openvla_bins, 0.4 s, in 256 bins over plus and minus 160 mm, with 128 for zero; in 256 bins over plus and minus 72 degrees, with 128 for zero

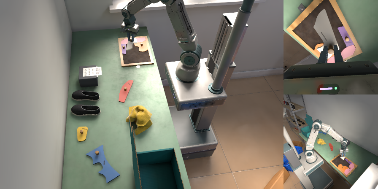R -73 -379 1632, 3 57 82, -92 -29 24, 16. Base. Camera 1936, 1 -64 -77

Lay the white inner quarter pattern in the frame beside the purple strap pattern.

116 117 191 128 120 118 1 128 128 128
